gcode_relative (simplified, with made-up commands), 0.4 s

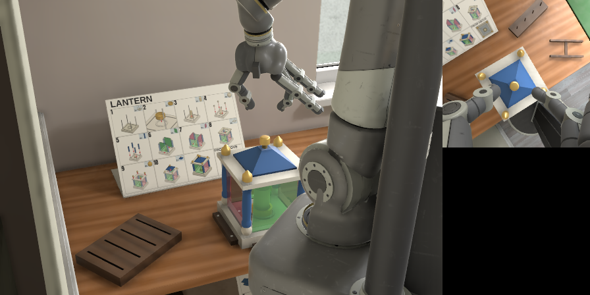R 342 -277 337, 5 -34 -94, -96 -28 5, 52, tips 0 -39 176, 30 123 159, 0 37 178, -30 125 157. Base. Camera -166 780 793, 46 -77 -44, -86 -51 -1

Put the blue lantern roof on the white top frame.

M2
